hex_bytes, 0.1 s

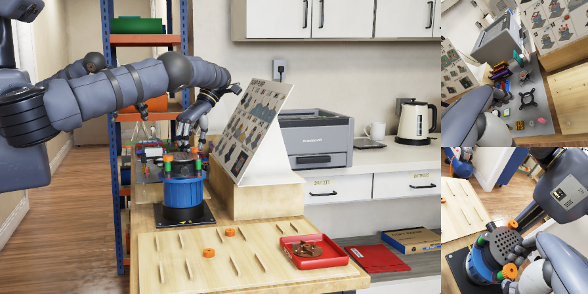R -81 253 1239, -3 100 -2, -77 -4 -64, 30, tips 15 24 124, 24 69 125, 6 69 125, -10 40 66, -22 39 59. L -320 206 1515, 0 100 0, -85 0 -53, 96, tips 15 12 123, 21 -106 124, 4 -106 125, -13 -107 122, -28 -104 102. Base. Camera 446, 0 20 98, 100 1 0

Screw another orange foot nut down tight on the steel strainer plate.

7FE8017FB7FB81767DB0C800800800800800800800800800800800800800800800800800800800800800000800800800800800800800800800800800800800800800800800800
